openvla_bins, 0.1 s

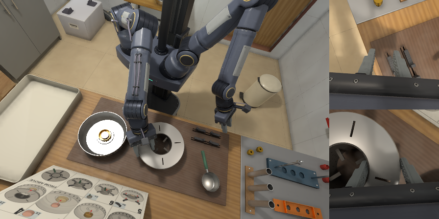R -85 178 686, 7 80 60, -90 31 -31, 62. L 298 85 751, 31 73 61, -64 63 -44, 34. Base. Camera 759, 13 -48 -87

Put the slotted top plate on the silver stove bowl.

124 123 122 128 129 129 120 128 128 128 128 128 128 78 128 128 128
